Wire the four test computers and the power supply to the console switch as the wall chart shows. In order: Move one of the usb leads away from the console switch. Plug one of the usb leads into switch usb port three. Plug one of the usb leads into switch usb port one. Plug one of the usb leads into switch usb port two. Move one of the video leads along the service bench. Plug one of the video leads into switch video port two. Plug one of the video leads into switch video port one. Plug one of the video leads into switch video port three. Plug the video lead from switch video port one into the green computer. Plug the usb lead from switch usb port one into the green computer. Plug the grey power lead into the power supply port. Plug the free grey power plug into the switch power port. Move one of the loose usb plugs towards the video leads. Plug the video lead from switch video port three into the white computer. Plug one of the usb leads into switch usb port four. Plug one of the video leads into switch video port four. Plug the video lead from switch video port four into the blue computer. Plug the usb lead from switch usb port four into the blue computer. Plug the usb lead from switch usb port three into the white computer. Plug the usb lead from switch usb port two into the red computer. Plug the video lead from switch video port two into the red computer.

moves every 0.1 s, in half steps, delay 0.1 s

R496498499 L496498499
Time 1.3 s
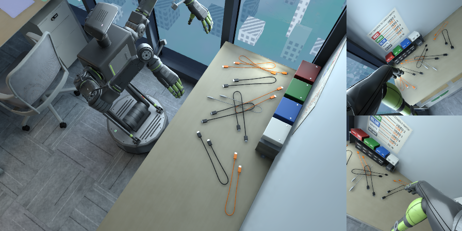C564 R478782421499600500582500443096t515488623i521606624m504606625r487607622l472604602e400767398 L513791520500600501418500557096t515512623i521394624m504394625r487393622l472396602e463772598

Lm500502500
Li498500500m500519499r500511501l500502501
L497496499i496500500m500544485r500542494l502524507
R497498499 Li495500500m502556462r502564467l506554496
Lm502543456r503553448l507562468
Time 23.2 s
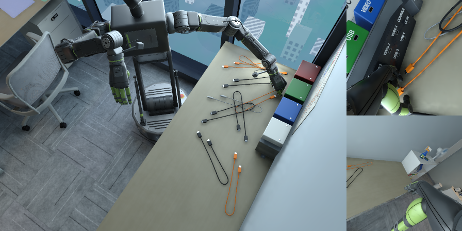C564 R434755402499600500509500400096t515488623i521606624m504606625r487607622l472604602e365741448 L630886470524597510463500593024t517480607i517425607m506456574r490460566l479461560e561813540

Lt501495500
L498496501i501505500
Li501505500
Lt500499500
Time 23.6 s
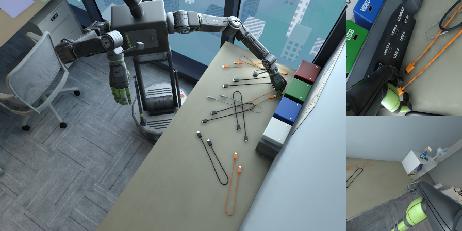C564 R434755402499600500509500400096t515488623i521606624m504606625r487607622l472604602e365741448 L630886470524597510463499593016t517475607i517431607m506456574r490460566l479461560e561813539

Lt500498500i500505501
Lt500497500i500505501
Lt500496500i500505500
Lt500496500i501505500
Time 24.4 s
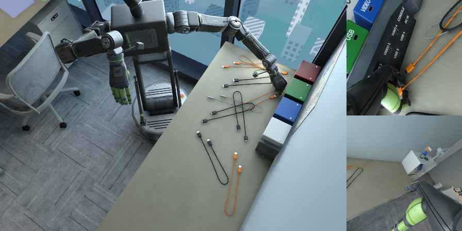C564 R434755402499600500509500400096t515488623i521606624m504606625r487607622l472604602e365741448 L630886470524597510463499593003t517468607i519443608m506457574r490460566l479461560e561813539

Lt500496500i501505500
Lt500496500
Lt500496499
Lt500500499i500502499
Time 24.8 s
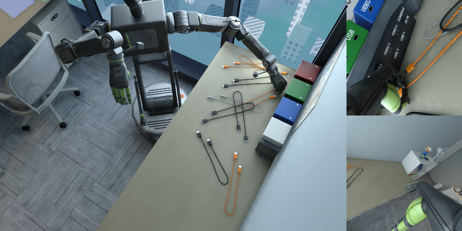C564 R434755402499600500509500400096t515488623i521606624m504606625r487607622l472604602e365741448 L630886470524597510463499593000t517464607i519448608m506457574r490460566l479461560e561813539

Lt501497497i501505497m500500499r500500499l500500498
Lt501494496i501507495m500500497r500500497
Li501507496l501500497
Lt500496498i500504498m500500497r500500497
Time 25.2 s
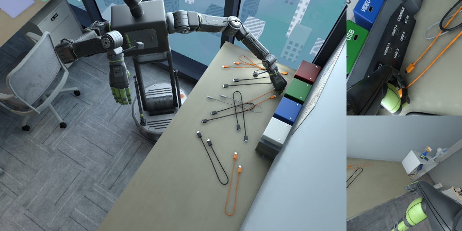C564 R434755402499600500509500400096t515488623i521606624m504606625r487607622l472604602e365741448 L630886470524597510463499593000t518465607i519448608m506457573r490460565l479461559e561813539

Lm500500497r500500497l501499497
Lm500500497r500500497
Lm500500497
Lr500499498l500499498
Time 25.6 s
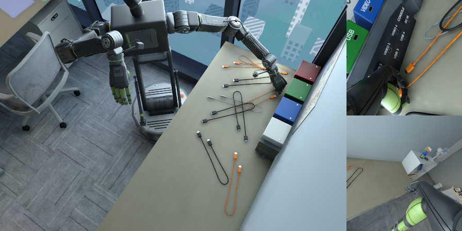C564 R434755402499600500509500400096t515488623i521606624m504606625r487607622l472604602e365741448 L630886470524597510463499593000t518464606i519449608m506456569r490460561l479460555e561813539

L498496504t500496498i501505497
L496488505500498500500t501493497i502507496m500499499
L492482507498494501500t501491496i502509495m500499498r500499498l500500499
L487474513497484502500m500500497l500499498
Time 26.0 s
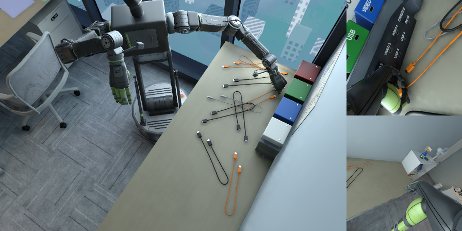C564 R434755402499600500509500400096t515488623i521606624m504606625r487607622l472604602e365741448 L630885471524597511462499592000t518464606i522450608m506456567r490459559l479459554e561813540

L478472522496474505500t501491496m500500497r499499498
L472470528495466508500t501490495i501510493r499499498
L467472534493460509500t502488494i503511492m500499498l500500499
L462472539492452510500t502486492i503513490
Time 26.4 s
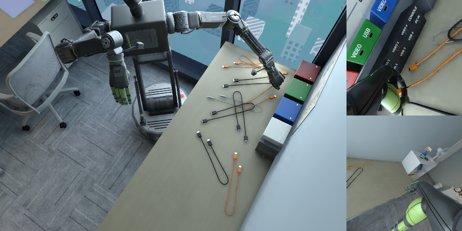C564 R434755402499600500509500400096t515488623i521606624m504606625r487607622l472604602e365741448 L626879476517598512444500583000t517463606i520449608m507456564r490458557l478458552e561810547

L457472544490444511500t503485491i503515488r500499499
L447472543487440510500t503483490i504516487
L433476544487438510500t503482489i504517486
L421478540486440508500
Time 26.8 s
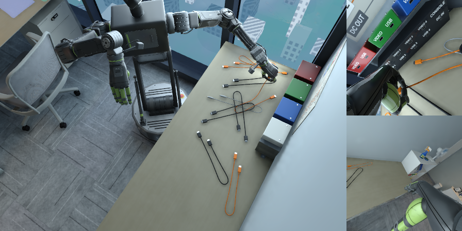C564 R434755402499600500509500400096t515488623i521606624m504606625r487607622l472604602e365741448 L615874485506600508415501552000t517463606i519449608m507455563r490457556l478458551e553816558

L414482532487444505500
L404486527486446504500i504518486e449542528
L392490522488448503500e448542522
L383494518488452503500e446546511
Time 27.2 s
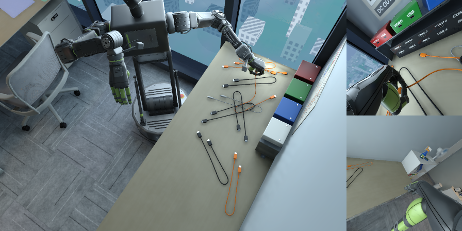C564 R434755402499600500510500400096t515488623i521606624m504606625r487607622l472604602e365741448 L597870491501600498401502513000t517463606i519449608m507455563r490457556l478458551e542825566

L373498513488452503500e445550505
L369502506489456502500e447550497
L366504501491460501500e448550487
L373508494493468500500e454548478
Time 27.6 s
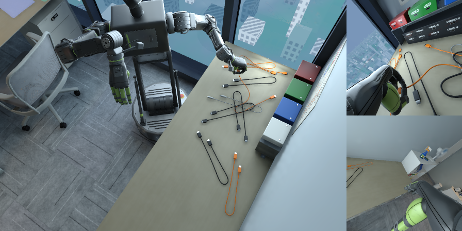C564 R433755402499600500509500400096t515488623i521606624m504606625r487607622l472604602e366741448 L571869494504599489402501479000t516463606i519449609m507455563r490457556l478458551e529835569

L380510490495474499500e458546472
L407510488496482500500
L430510488498490501500e455540471
L429518486499492503500e410556465
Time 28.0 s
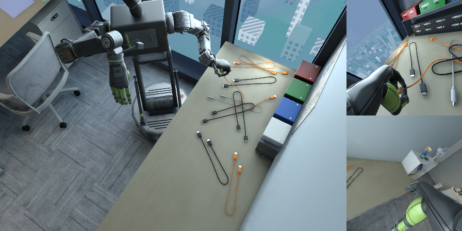C564 R433755402499600500509500400096t515488623i521606624m504606625r487607622l472604602e366741448 L549871492508599485408501461000t516463606i519449609m507455563r490457556l478458551e520844564

L422526486498492501500t503486492i503514489e387552467
L425546487498492501500t502490495i502510492m500500499r500499499l500499499e409528484
L438562490499494498500t502491496i502509493r500500499
L465556495
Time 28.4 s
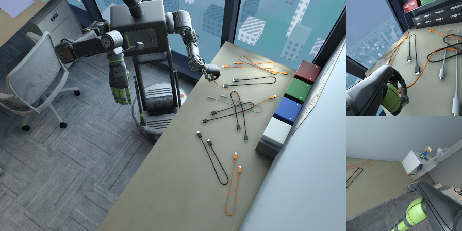C564 R433755402499600500509500400096t515488623i521606624m504606625r487607622l472604602e366741448 L534879489508598485411500455000t516463606i519449609m507455562r490456556l478458551e501853559

L488538500
L499518503t502490495i502511492m500500501l501501501
L499506503t502491495i502510493
Lt501494498i501507496m500500502r500500501
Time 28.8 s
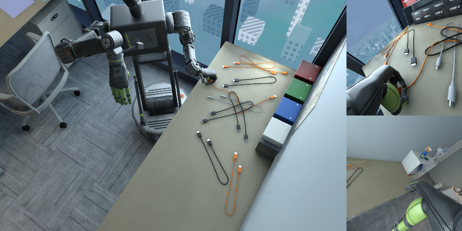C564 R433755402499600500509500400096t515488623i521606624m504606625r487607622l472604602e366741448 L532885488509598484411501454000t517463606i520449608m507455562r490457555l478458550e496853560

Lt501495498i501506496m500501503r500501503l501501502
Lt501494498i501507496m500501504r500501503l501501503
Lt501495498i501505496m500501504r500501504l500501503
L499498503m500500504r500501503l500501503
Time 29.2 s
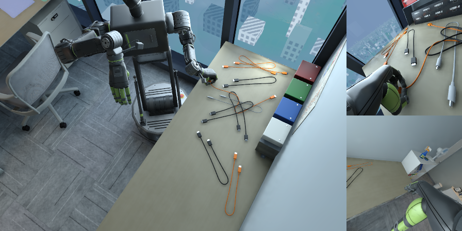C564 R433755402499600500509500400096t515488623i521606624m504606625r487607622l472604602e366741447 L532885489509598484411501454000t517463606i520449608m507456566r490458558l479459553e496853560

Lm500500503r500501503
Ll501500502
Lm500500502
hold
Lt501497499i501504497r500500501l500500501
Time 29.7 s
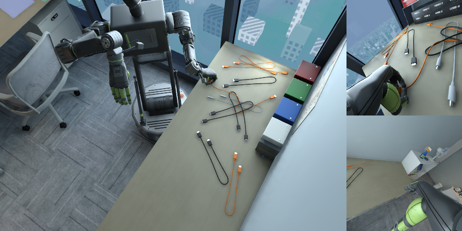C564 R433755402499600500509500400096t515488623i521606624m504606625r487607622l472604602e366741448 L532885489509598484411501454000t517463606i519449608m507456570r490459562l479460556e496853560

Lt501502500i500496499m500500502r500500502
Lt500510501i498486500r500501503l500501503
Lt500512501i498483500m499500502r500501503
L500498500t500511501i498485500m499500502r500500502
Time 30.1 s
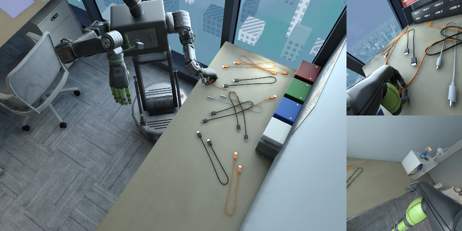C564 R433755402499600500509500400096t515488623i521606624m504606625r487607622l472604602e366741448 L532885489509598484411501454004t517468606i518441608m507456572r490460564l479461558e496853560

Lt500508501i499493500r500500501l500500501
Lt500505500m500500502r500500501
hold
hold
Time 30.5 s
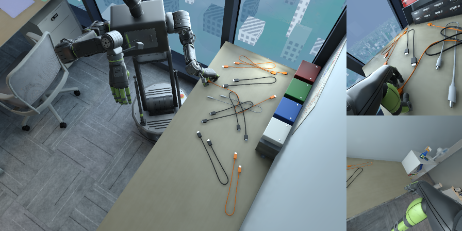C564 R433755402499600500509500400096t515488623i521606624m504606625r487607622l472604602e366741448 L532885489509598484411501454018t517477606i517430608m506456574r490460566l478461559e496853560

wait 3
L498494501t499500501
L498480501
L501468502498500501500t500499501
L501466502t500499500
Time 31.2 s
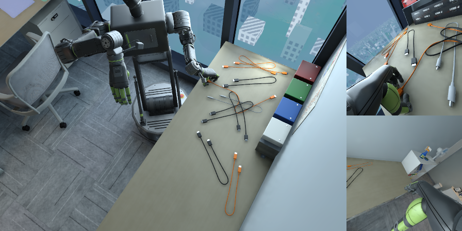C564 R433755402499600500509500400096t515488623i521606624m504606625r487607622l472604602e366741448 L532884489509598484411501454019t517477607i517430608m506456574r490460566l478461560e496854560

L500474500
L498486501t500499499
L498494501
hold
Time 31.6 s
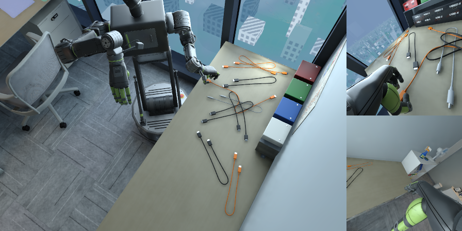C564 R433755402499600500509500400096t515488623i521606624m504606625r487607622l472604602e366741448 L532879489508598484411500454018t517476607i517430608m506456574r490460566l478461560e497854558

hold
hold
hold
L501500502
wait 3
L514496496498494501500
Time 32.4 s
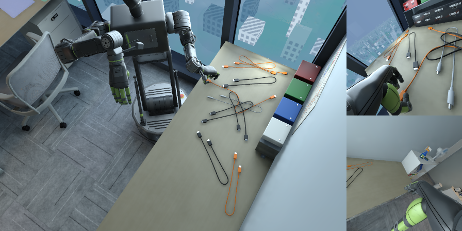C564 R433755402499600500509500400096t515488623i521606624m504606625r487607622l472604602e366741448 L532879489508598484411500454017t517476606i517430608m506456574r490460566l478461560e497854558

L535494488497490499500
L564492478493482497500e528514458
L591490469491474493500e539518440
L607488464490468492500e544518425
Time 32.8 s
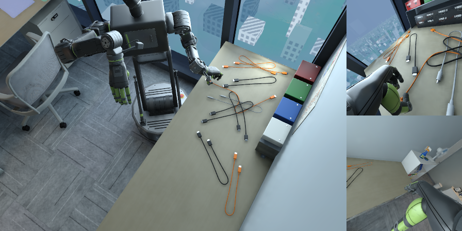C564 R433755402499600500509500400096t515488623i521606624m504606625r487607622l472604602e366741448 L539878486510598482415499448017t517476606i517430608m506456574r490460566l478461560e499856553

L610486462489468490500e546512421
L610484462489468490500e532512409
L609484463491468489500e522508401
L607486464493468488500e516502393
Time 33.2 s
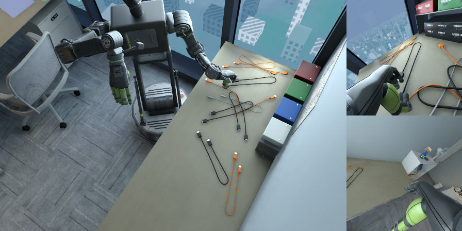C564 R434755402499600500509500400096t515488623i521606624m504606625r487607622l472604602e366741447 L564876477520596479429499429017t517476606i517430608m506456574r490460566l478461560e508859536

L604486464493470488500e514494387
L595488464494472490500e525486401
L590488467496472489500
L586488472496474489500
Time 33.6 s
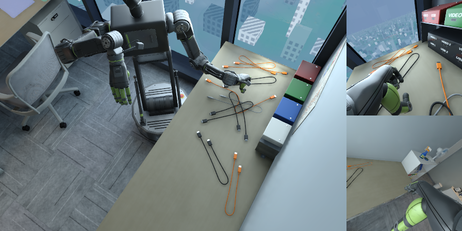C564 R434755402499600500509500400096t515488623i521606624m504606625r487607622l472604602e366741448 L587873469531593480447499415017t517476606i517430608m506456574r490460566l478461560e513858513

L578490475496478489500
L571494474496480489500
L563498477497480490500
L556504481498482492500
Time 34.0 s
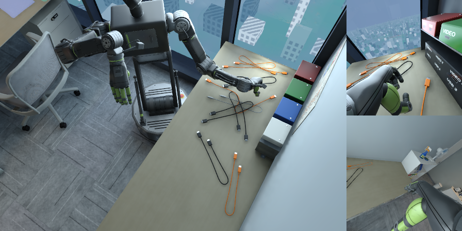C564 R434755402499600500509500400096t515488623i521606624m504606625r487607622l472604602e365741448 L605872463541590484463500407017t517476606i517430608m506456574r490460566l478461560e523851499

L550510482498486492500
L538518486499490494500
L530524492500492496500
L516524495
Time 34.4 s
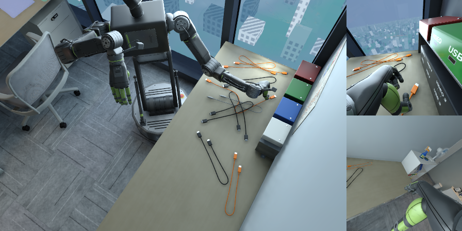C564 R434755402499600500509500400096t515488623i521606624m504606625r487607622l472604602e365741448 L617875459546588488474500403017t517476606i517430608m506456574r490460566l478461560e530843491

L504518500499498498500
L498510501499498498500
L498504501
hold
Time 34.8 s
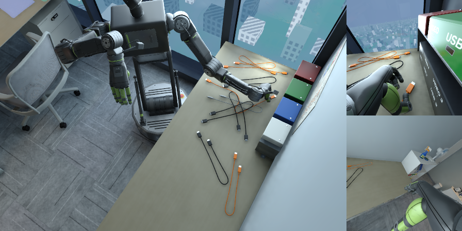C564 R434755402499600500509500400096t515488623i521606624m504606625r487607622l472604602e365741448 L620879458548587489477500403017t517476606i517430608m506456574r490460566l478461560e532841489

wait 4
L497496502
hold
L497496502
hold
hold
L509500499
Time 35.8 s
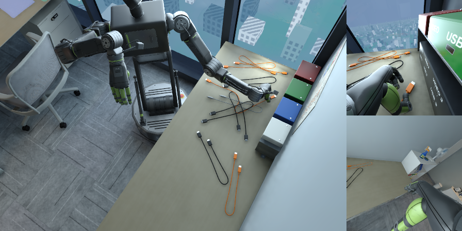C564 R434755402499600500509500400096t515488623i521606624m504606625r487607622l472604602e365741448 L619880458548587489477500403017t517476606i517430608m506456574r490460566l478461560e532841489

L517502497500498500500
L514502496
L508504498499498498500
L503506501
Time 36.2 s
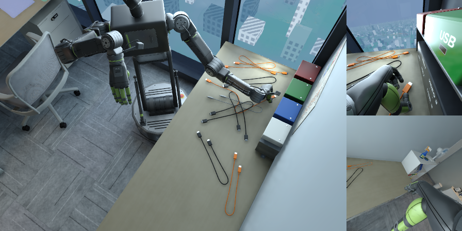C564 R434755402499600500509500400096t515488623i521606624m504606625r487607622l472604602e365741448 L622880457548587489478500402017t517476606i517430608m506456574r490460566l478461560e534837487

L499506503
L497508502
L497510502
L497508502
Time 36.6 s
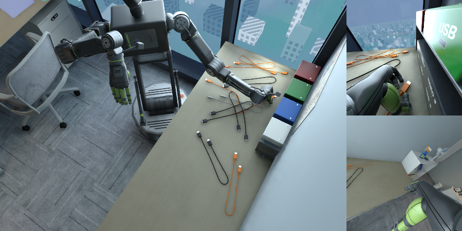C564 R434755402499600500509500400096t515488623i521606624m504606625r487607622l472604602e365741448 L623883457549587489479500402017t517476606i517430608m506456574r490460566l478461560e535837487

L499504503
hold
L497500502
hold
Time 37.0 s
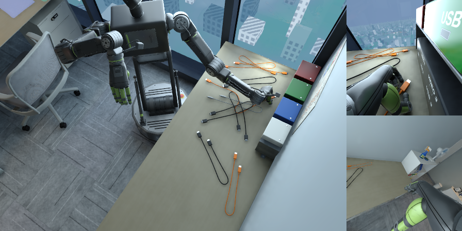C564 R433755402499600500509500400096t515488623i521606624m504606625r487607622l472604602e365741448 L623884457549587489479500402017t517476606i517430608m506456574r490460566l478461560e535836486

Lt500500501
Lt501496501i501505500
L498496501
L499494503t500496500i500505500
Li500505500
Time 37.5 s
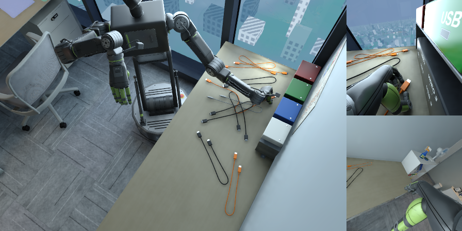C564 R434755402499600500509500400096t515488623i521606624m504606625r487607622l472604602e365741448 L623884457549587489479500402012t518473607i518434608m506456574r490460566l478461560e535836486

Lt499498500i500505500
Lt500498500i501505500
Lt500501500i500501499
Lt500499499i500502499m500500499r500500499
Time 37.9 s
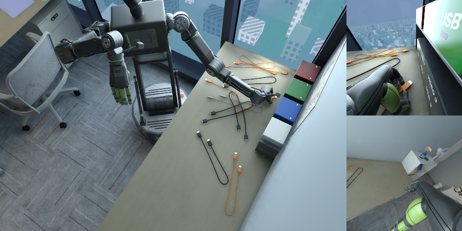C564 R434755402499600500509500400096t515488623i521606624m504606625r487607622l472604602e365741448 L623884457549587489479500402008t517471607i518439609m506456574r490460566l478461560e535836486

Lt501497498i501504497m500500497r500500497l500500498
Lt500494497i501507497l501500497
Lt501495498m500500497r500500497
Lt500495499i501506498m500500497r500500497l501499497
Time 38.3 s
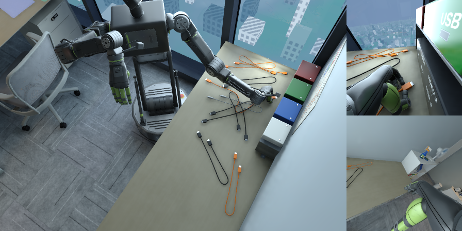C564 R434755402499600500509500400096t515488623i521606624m504606625r487607622l472604602e365741448 L623884457549587489479500402005t517469605i518441607m506456571r490460564l479461557e535836486

Lm500500497r500500497
L497494502t501493498i502508497m500500497r500500497l500500498
L497482502t502488494i503513493m500500497r500500497l500500498
L497468502t502484491i503517490m500500497l500500498
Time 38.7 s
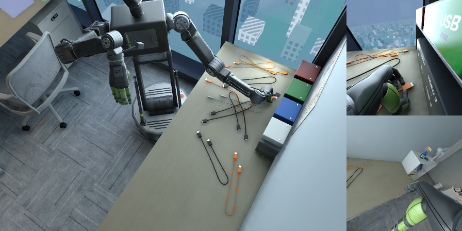C564 R434755402499600500509500400096t515488623i521606624m504606625r487607622l472604602e365741448 L623884457549587489479500402004t517468606i519441608m506456568r490460560l479460555e535836486

L492454502500504500500t502484491i501517489m500500497r500499498l500499498
L485450502500508500500t503482490i498518488m500500497r500499498l500499498
L474464504500514500500m500499498
L464480505500522500500m500499498r499499499l500499499
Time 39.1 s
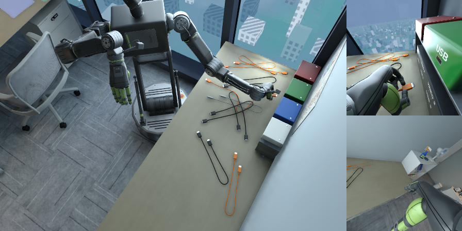C564 R434755402499600500509500400096t515488623i521606624m504606625r487607622l472604602e365741448 L621875457548587487475500403003t517467607i519441609m506456564r490459558l479459552e533839488

L456488508500526500500r499499499l500499499
L456490505499528498500e470540551
L467500496499530498500
L483510487500528500500r500498499
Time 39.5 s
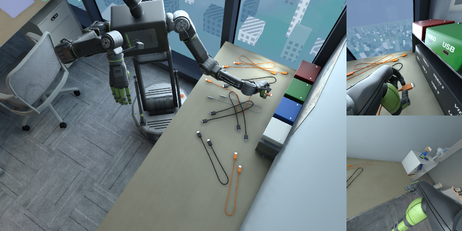C564 R433755402499600500509500400096t515488623i521606624m504606625r487607622l472604602e365740448 L612873458545586478456500410004t517467607i519441609m506455563r490458556l478458551e526848498

L501510486500518500500
L510506489500506500500
L509502495
hold
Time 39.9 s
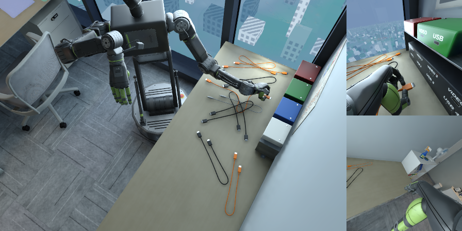C564 R434755402499600500509500400096t515488623i521606624m504606625r487607622l472604602e365740448 L612876454542587473446500416003t517467606i519441609m506455563r490457556l478458551e525850501

L498496501
hold
hold
hold
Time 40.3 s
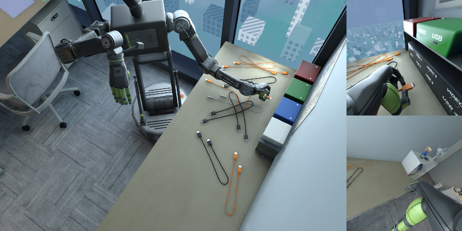C564 R434755402499600500509500400096t515488623i521606624m504606625r487607622l472604602e365740448 L613876454542586473447500415003t517467606i519441609m506455563r490457556l478458551e525850500

hold
hold
hold
hold
